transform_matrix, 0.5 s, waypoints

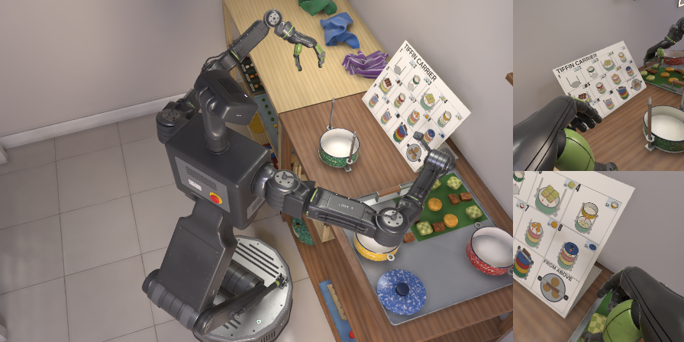R 537 -510 935, 15 30 -94, 93 -37 3, 35, tips 15 12 124, 15 81 126, 6 44 74, -10 40 66, -22 39 60. L 606 39 1067, -23 -39 -89, -60 78 -19, 60, tips 15 -9 125, 21 -85 125, 4 -84 125, -12 -85 122, -27 -87 109. Base. Camera -630 -669 2286, 47 38 -80, 59 -81 -4
right matrix: 0.340 0.928 0.149 0.537 0.878 -0.370 0.304 -0.510 0.338 0.028 -0.941 0.935; gripper: 0.035; thumb: 0.015 0.012 0.124; index: 0.015 0.081 0.126; middle: 0.006 0.044 0.074; ring: -0.010 0.040 0.066; little: -0.022 0.039 0.060
left matrix: -0.766 -0.599 -0.234 0.606 -0.489 0.779 -0.393 0.039 0.417 -0.187 -0.889 1.067; gripper: 0.060; thumb: 0.015 -0.009 0.125; index: 0.021 -0.085 0.125; middle: 0.004 -0.084 0.125; ring: -0.012 -0.085 0.122; little: -0.027 -0.087 0.109
base: 0.000 0.000 0.000

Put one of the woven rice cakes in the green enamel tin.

right matrix: 0.341 0.925 0.170 0.540 0.863 -0.380 0.333 -0.548 0.372 0.033 -0.928 0.891; middle: 0.006 0.043 0.074; little: -0.021 0.040 0.059
left thumb: 0.015 -0.009 0.124; middle: 0.004 -0.085 0.125; ring: -0.012 -0.086 0.122; little: -0.027 -0.086 0.109
